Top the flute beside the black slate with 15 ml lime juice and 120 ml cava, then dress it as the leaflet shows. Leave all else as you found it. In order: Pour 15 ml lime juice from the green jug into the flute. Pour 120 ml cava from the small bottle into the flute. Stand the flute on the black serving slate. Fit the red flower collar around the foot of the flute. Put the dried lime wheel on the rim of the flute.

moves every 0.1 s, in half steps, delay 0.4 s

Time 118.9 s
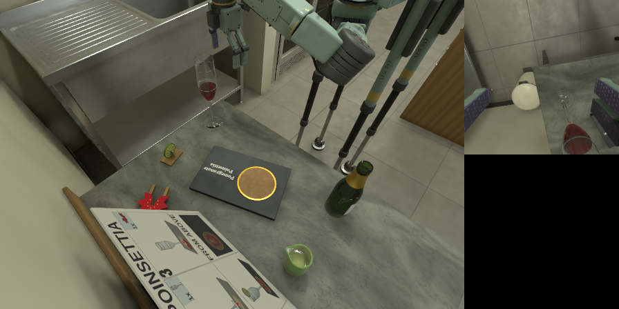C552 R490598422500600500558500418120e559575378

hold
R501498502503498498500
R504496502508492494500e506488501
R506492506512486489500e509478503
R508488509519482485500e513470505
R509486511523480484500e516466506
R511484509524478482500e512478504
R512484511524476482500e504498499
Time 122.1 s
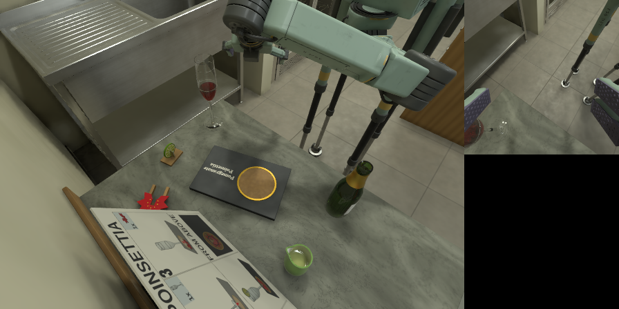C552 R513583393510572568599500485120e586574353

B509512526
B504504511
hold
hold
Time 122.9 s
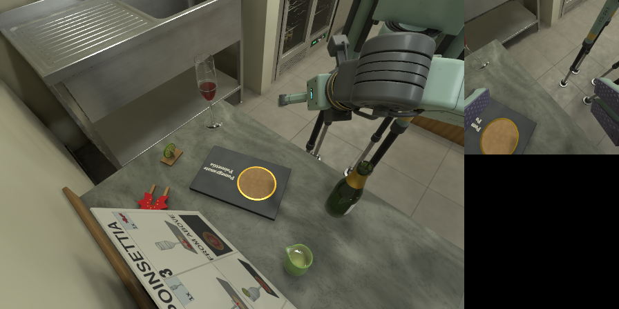C552 R537583351495572569600500506120e622574325

E492499
E468496
E435492
E404489
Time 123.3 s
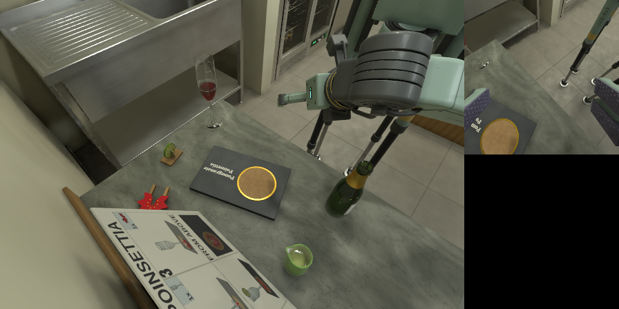C552 R537583351496572569600500506120e621574325

E384487
E383487
E400488
E432492
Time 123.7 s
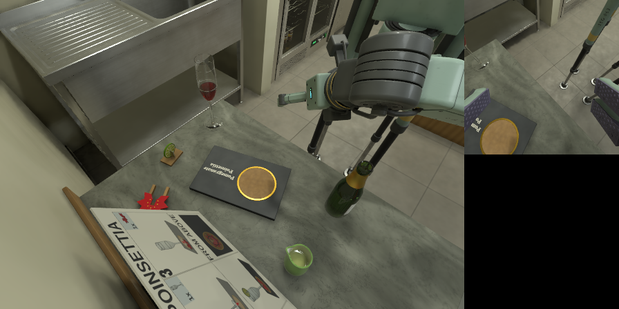C552 R537583351496572569600500506120e621574325

hold
hold
hold
hold
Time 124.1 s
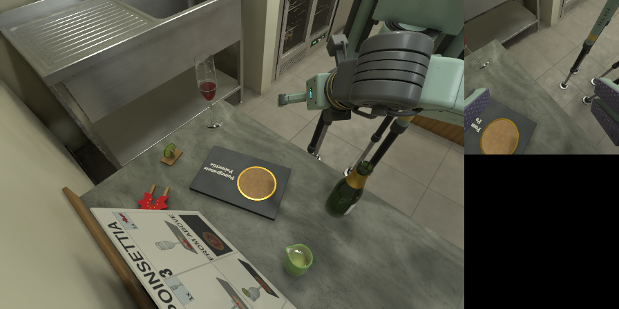C552 R537583351496572569600500506120e621574325

hold
hold
R491504485500494500500
R482508468500486500500
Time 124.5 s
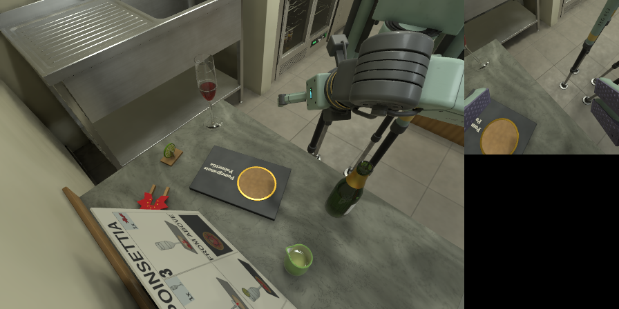C552 R537583351496572569600500506120e621574325

R472512448500476500500
R466516436500468500494
R465516435500464500500e503500500
R465516435500462500492e509496502
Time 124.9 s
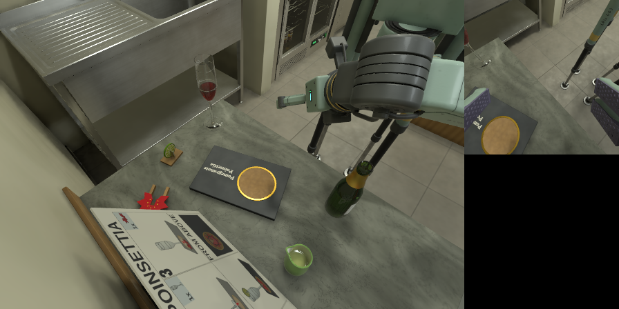C552 R536584349493572569600500509120e621574325

R470512441500462500500
R473512446500462500495
R479512451500462500500
R486512456500462500493
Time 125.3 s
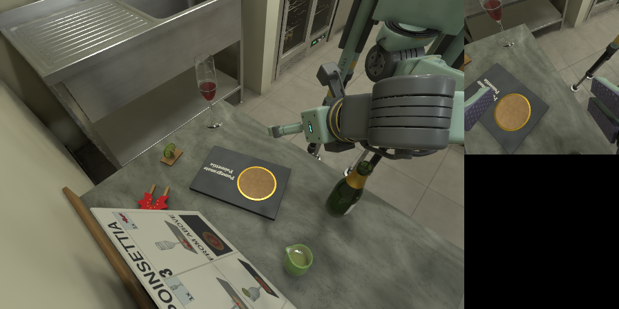C552 R528587336478572566595500532113e621576325

R493514460499462502500
R499516462497464500493
R508520461498464499500
R513524460498462499493e553494516
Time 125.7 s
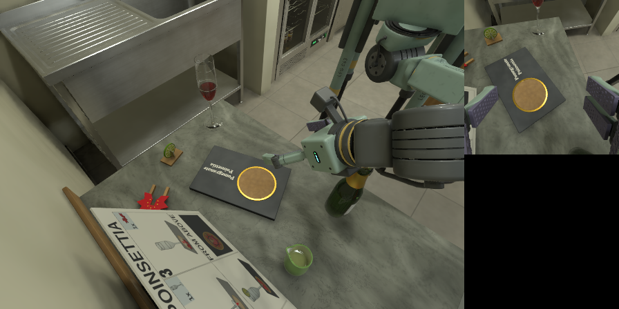C552 R523590325461572557582499557105e624575325

R519532456498462499500e557496518
R522536452498464499494e552500518
R524540446498464499500e548502517
R526544440498464499496e543504516
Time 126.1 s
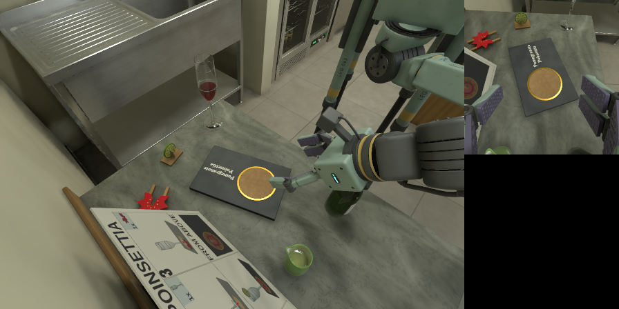C552 R523594316447573544563499577095e632575327

R529550434498462499500e537506514
R527552432498464499496e530502513
R524552430500466497500e524504511
R521550433500468497500e515504507
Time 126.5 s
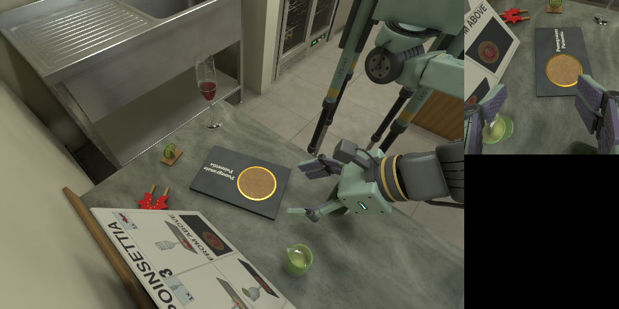C552 R528602305438573527539500592086e643575330

R516540447498474499500
R511526463498482499500
R506512482498490499500
R502504494
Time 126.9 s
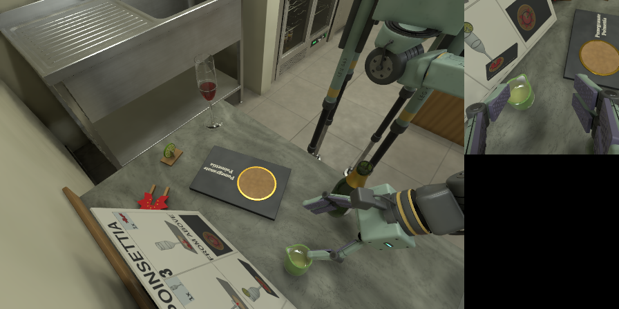C552 R534613290434574510514499599081e650576333

hold
hold
hold
hold
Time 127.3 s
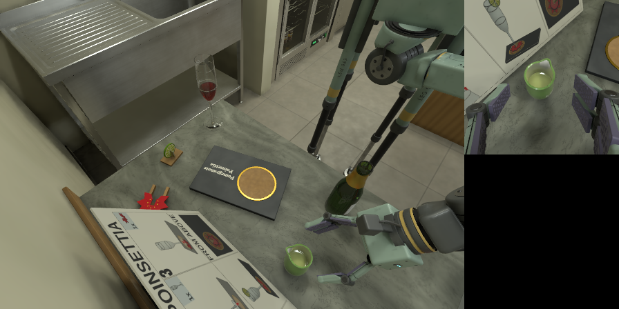C552 R536618283434575502502500600081e651577334

R499498502
hold
R499500502
hold
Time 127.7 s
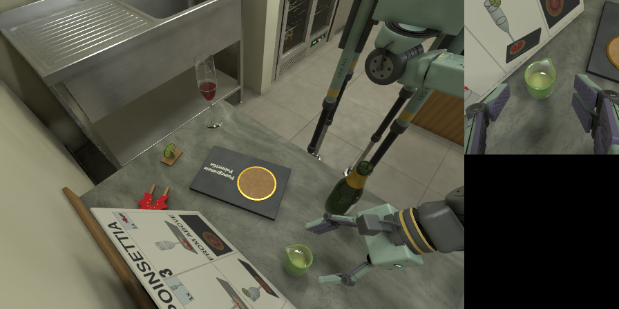C552 R536618283434575501502500600081e651576334

hold
hold
R493512499500500500497
R483526499500500500493
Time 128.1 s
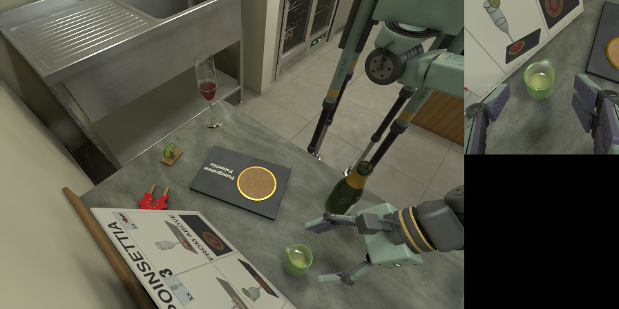C552 R536618284434575501502500600081e651576334

R476538499
R471544498502502501493
R471544498
R471542498500502500496
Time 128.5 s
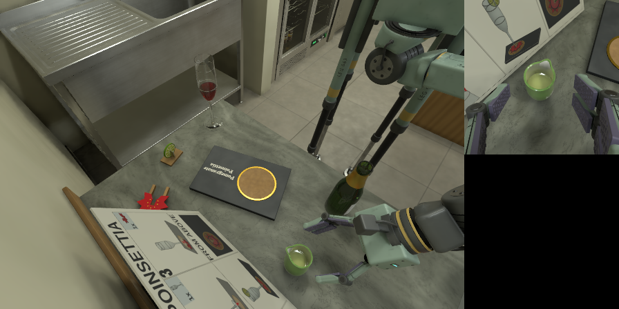C552 R535620284434575501502500600079e651577333

R474538500
R480530500
R490516500
hold
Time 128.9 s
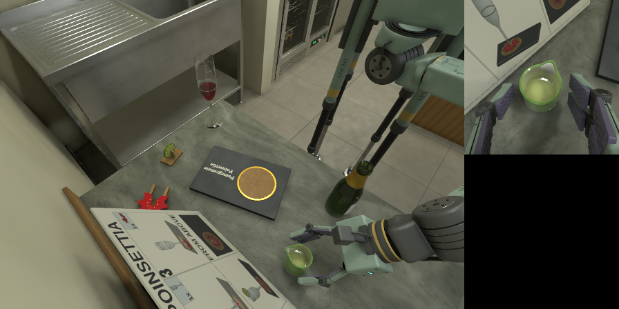C552 R529629283433574503504499600069e647581330

hold
R501500498500500500470
hold
R500500500
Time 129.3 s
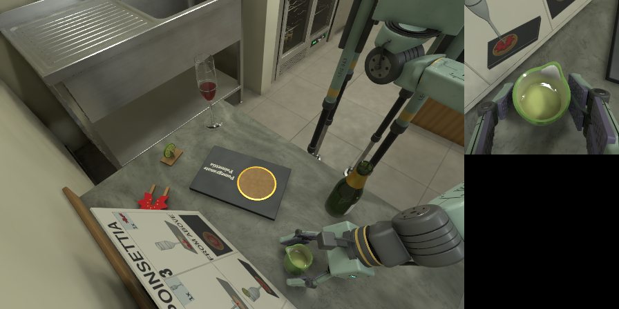C552 R525634283433575503504500600067e643584328

hold
hold
hold
hold
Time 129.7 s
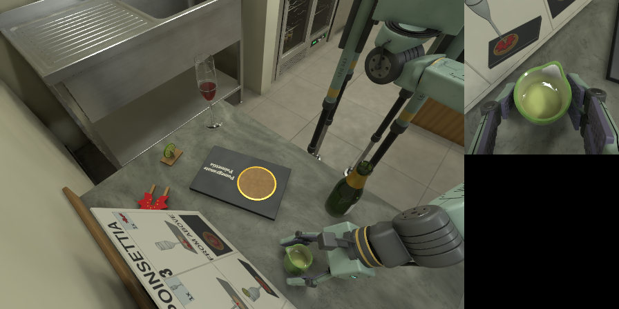C552 R525634283433575503504500600058e643584328

hold
hold
hold
R500482500
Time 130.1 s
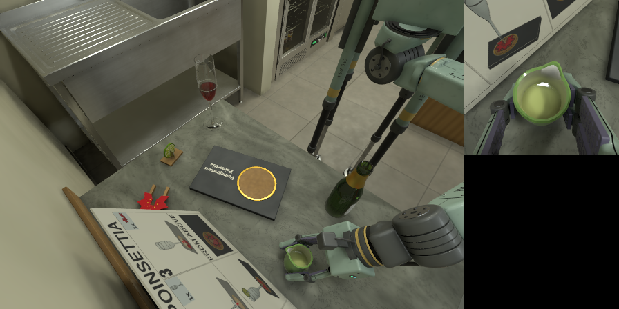C552 R525634283433575503504499600046e643584328

R498462503
R494448518496508499500
R485444539494516498500
R474448560492524497500
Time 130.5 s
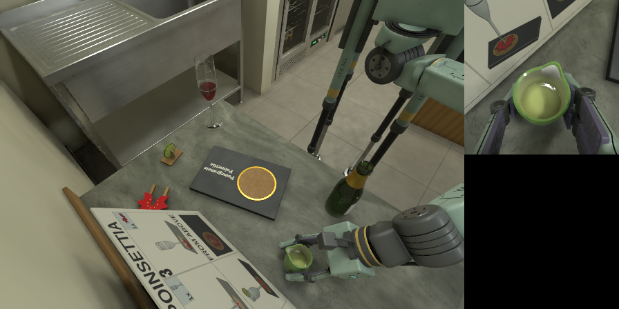C552 R525634283434575503504499600046e643584328

R464458579490530497500
R458460587488534496500
R457460585488534496500e467466500
R455460584488534496500e461468498
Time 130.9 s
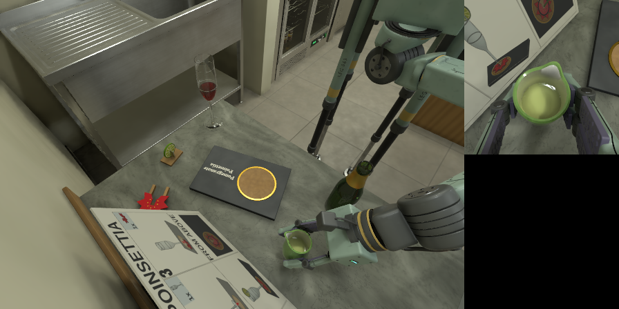C552 R523623289435575506512503599046e643579329

R455460581488532496500
R452460585488534496500
R451460583488534496500
R449460582490534497500e435500490
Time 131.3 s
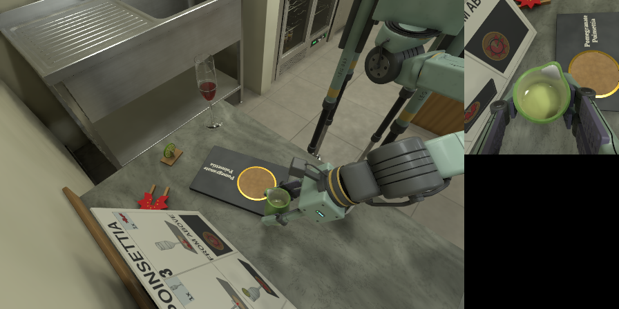C552 R514614307440578514536511593046e637573329

R450462578490532497500e432504490
R450464575488532496500e427494497
R447460578488534496500e416498498
R447462578488534496500e411498504
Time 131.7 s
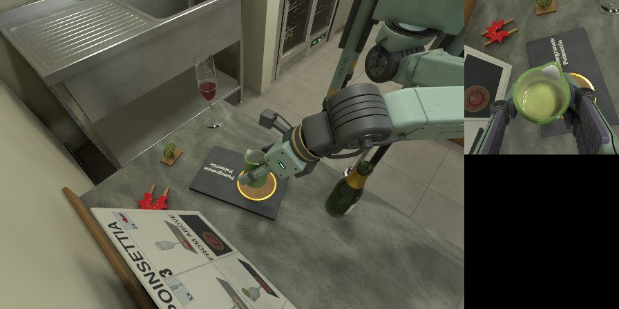C552 R503605325447582521558517579046e626567328

R448464574490532497500e415490512
R448462574487532497500e408498515
R448462574487534497500e403496521
R449468569488532496500e408490530
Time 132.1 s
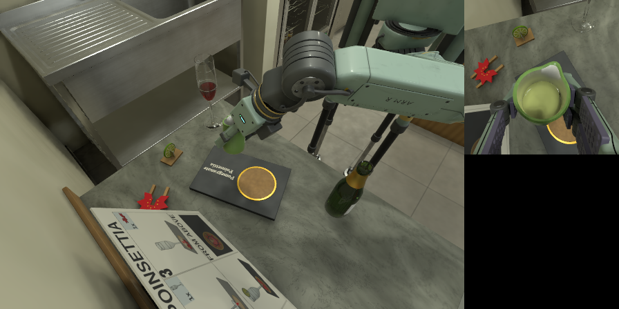C552 R492597342456586526577521561046e610568327

R451468566488532496500e403496537
R454468563488532496500e410496542
R456470560490534497500
R464474550488532499500
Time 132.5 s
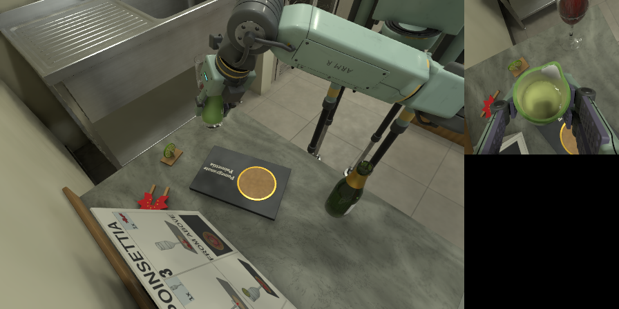C552 R481589358465589528590523537046e589566330

R470480542487530497500
R478486528490522497500
R488490519494516498500
hold
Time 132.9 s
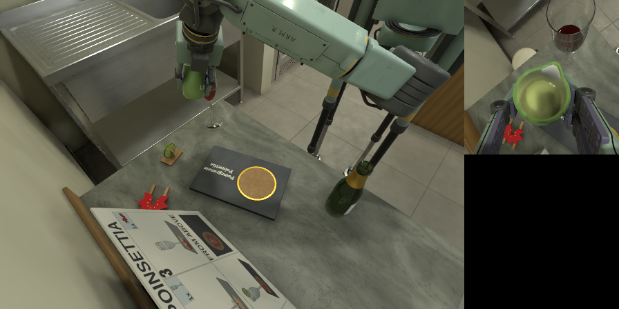C552 R471583371475593528597522512046e570564339

hold
hold
hold
R504500508493500502500
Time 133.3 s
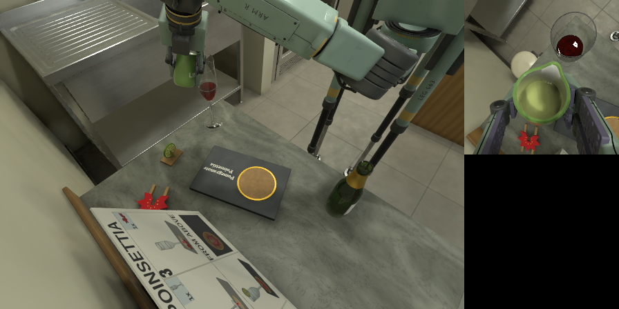C552 R467580377481595526598521495046e560561348

R509502515485502506500
R509502517479502511500
R509500515476500512500e518490493
R506500512473500512500e508498496
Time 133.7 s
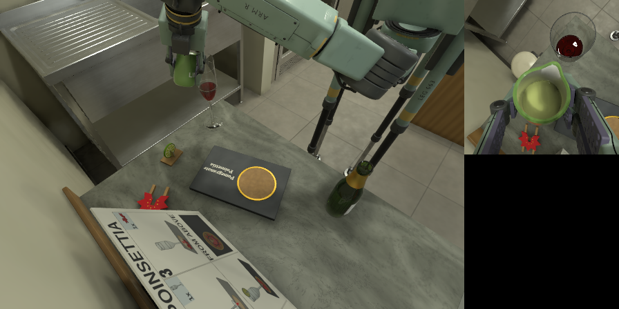C552 R467580377481595525598521495046e559561348

R504500508472500514500e504504495
R502496504472500514500e502504497
R502492501472500514500
R502490501476500512500e499496502
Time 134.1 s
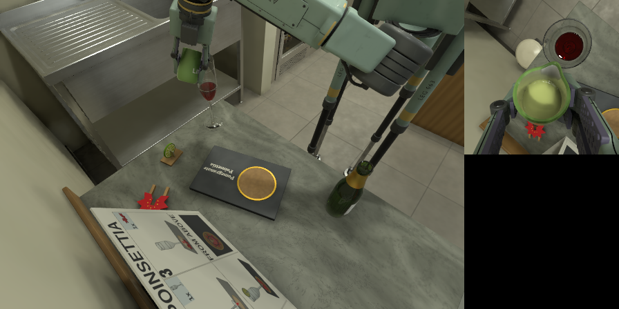C552 R469580380473596509596527491046e563559347

R500490500481500508500e492508501
R500494500486500505500e493506502
R500496500492500504500
R500496500492500504500
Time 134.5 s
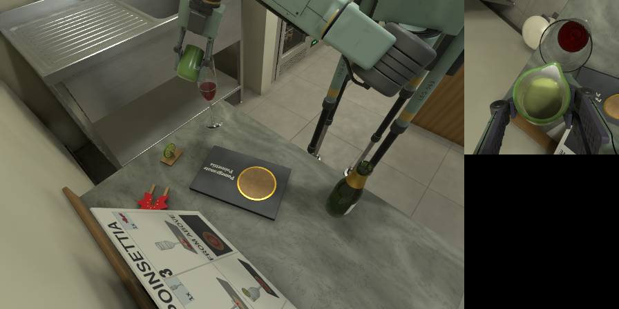C552 R470580381464593489593534484046e564558346

R500496500493500502500
R500498500495500504500
R502496501495500504500
R500496500493500502500
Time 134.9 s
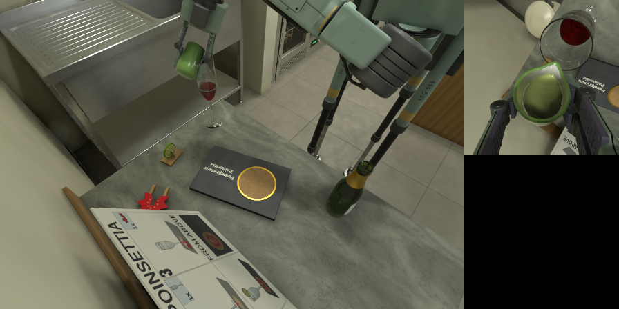C552 R470578381460590481591537481046e563559346

R500496500493500502500
R502496501495500504500
R502496501495500504500
R500496500493500502500e496502502
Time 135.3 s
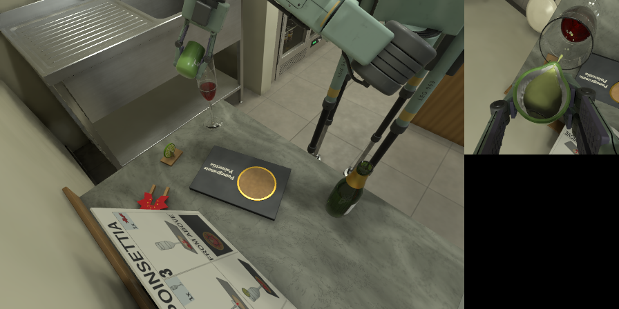C552 R470578381458588477590538479046e564558347

R500498500493500502500e490510500
R499498502495500504500e491512498
R500498500496500502500e493510499
R500498500e494506501
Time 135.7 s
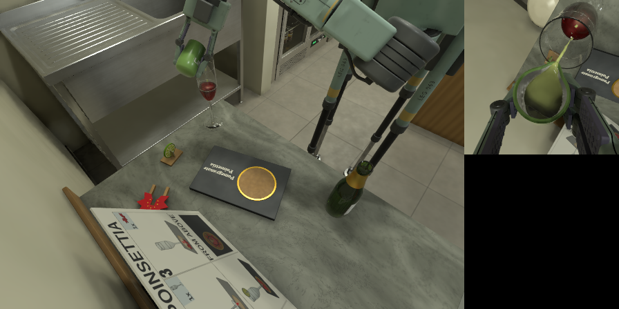C552 R470577381456586473589539477046e565557347

Re497502500
R500498500499500502500
hold
hold
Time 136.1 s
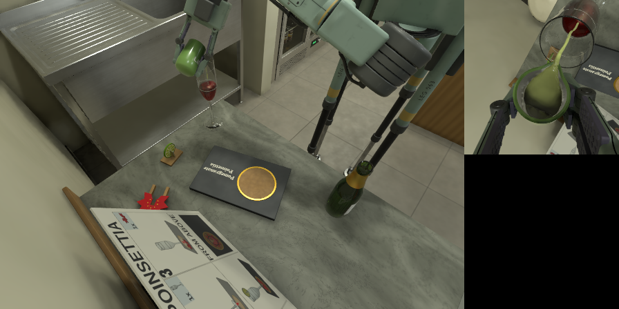C552 R470577381455584470589539476046e563559347

hold
hold
hold
hold
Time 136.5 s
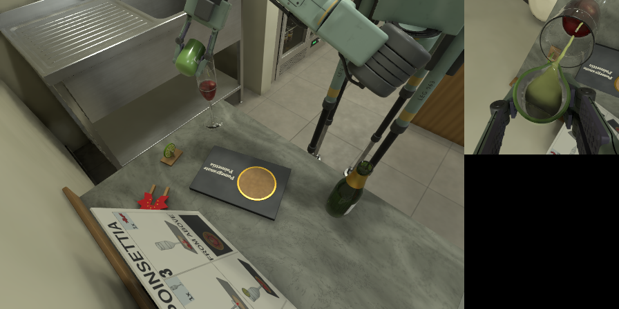C552 R470577381454583469589540475046e563559347

hold
hold
hold
hold
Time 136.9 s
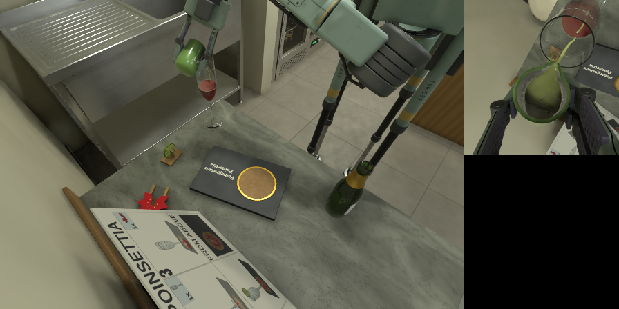C552 R470577381454583469589540475046e563559347

hold
hold
hold
hold
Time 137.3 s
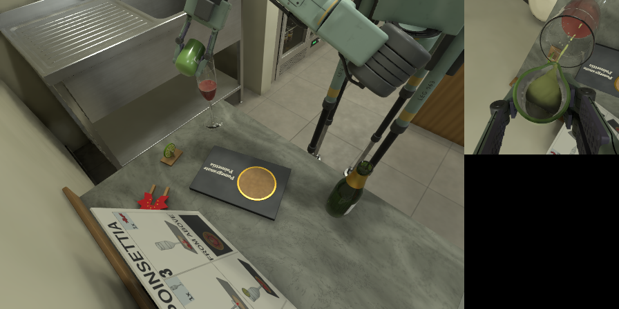C552 R470577381454583469589540475046e563559347

hold
hold
hold
hold
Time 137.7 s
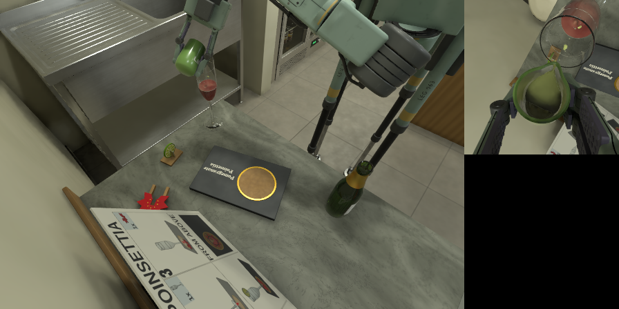C552 R470577381454583469589540475046e563559347

hold
hold
hold
hold
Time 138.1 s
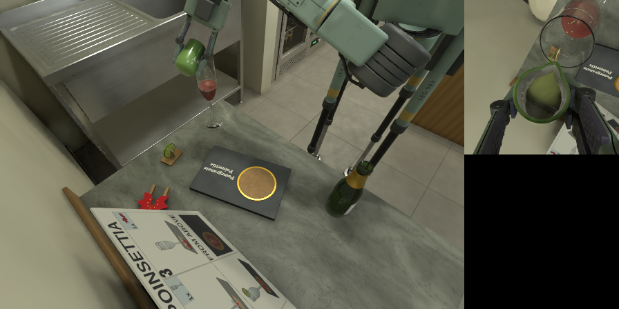C552 R470577381454583469589540475046e563559347

hold
hold
hold
hold
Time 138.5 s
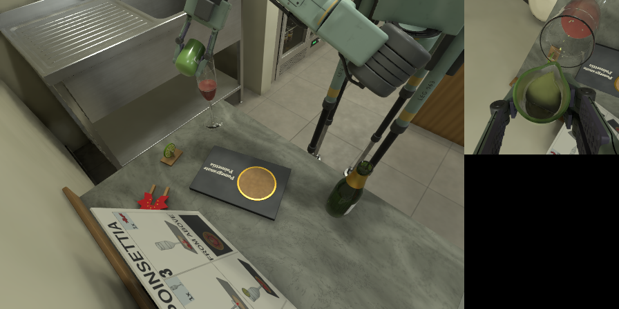C552 R470577381454583469589540475046e563559347

hold
hold
hold
R502502501505500496500
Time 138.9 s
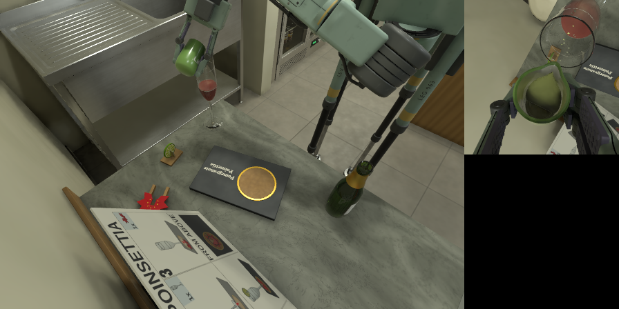C552 R470577381454583469589540475046e563559347

R502506501513498493500
R500510500520498490500
R500510500526500490500
R503510500527500488500
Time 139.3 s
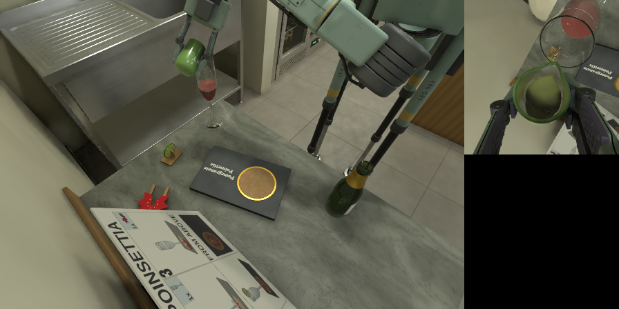C552 R470577381454584470589539476046e563559347

R501512498528500486500
R498510499528500486500
R498506499527500488500
R498502496527500488500
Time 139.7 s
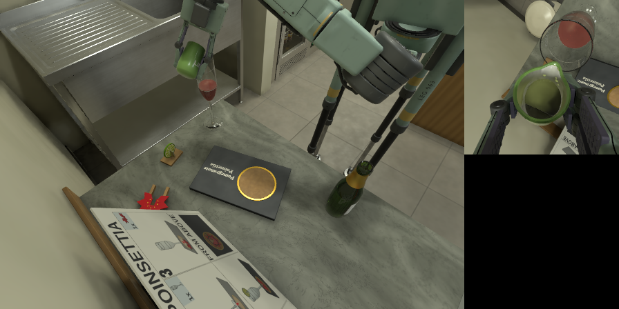C552 R470579381461591484592536482046e561562346

R496500492527500488500
R494500488527500488500
R495500486525500487500
R494500488520500490500
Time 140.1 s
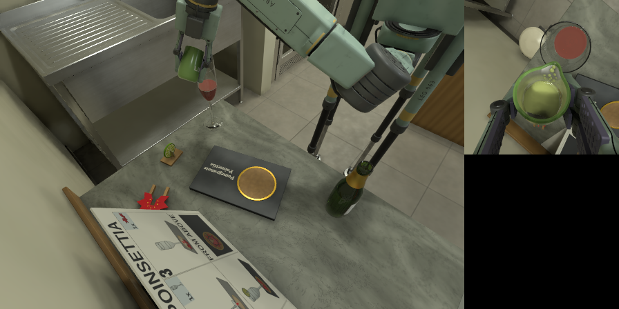C552 R470581381470595503595530489046e559567345

R496498492515500494500
R498498496
hold
R500500500
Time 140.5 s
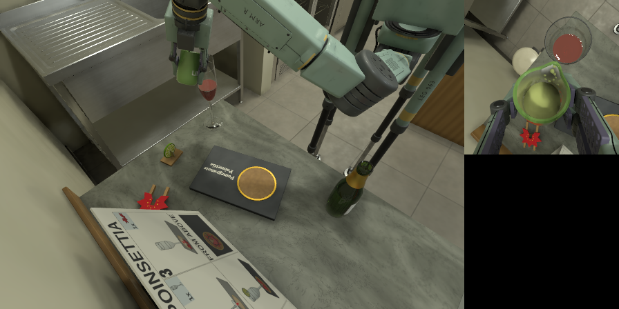C552 R469580378480595523597522495046e556570346

R500500500500500500500
R502500497
R508504486503494500500
R519510472504484501500
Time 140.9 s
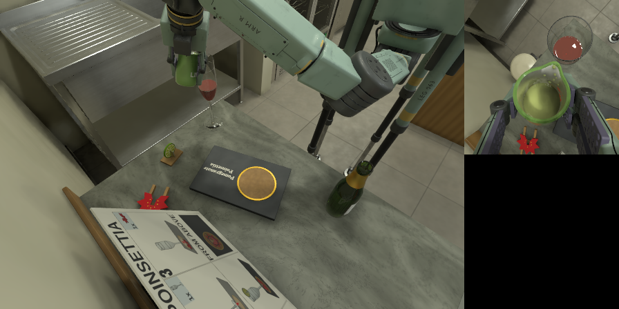C552 R468580377481594527598521495046e554571347

R534516450506476502500
R544522433508470503500
R550530425512466504500
R553532422512464504500
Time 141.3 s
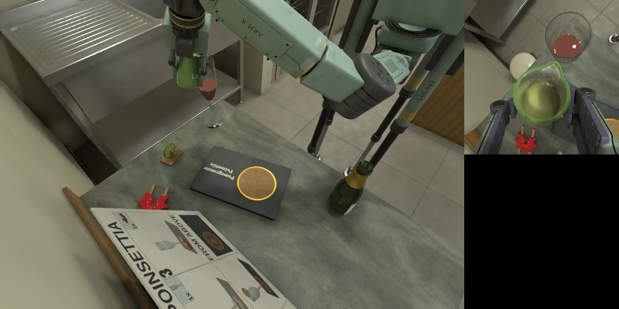C552 R469581375480594527598521499046e555572346

R553532422510464503500
R553534422510466503500
R554536420512466504500
R553536422512466504500
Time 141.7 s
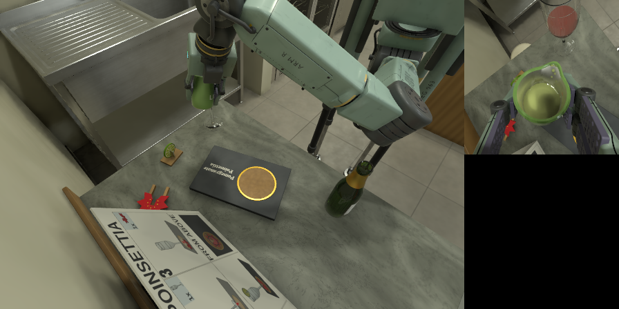C552 R479587361471591528594523523046e569579334

R552538419512464504500
R554540418512464504500
R551538421512466504500
R551540421512466504500
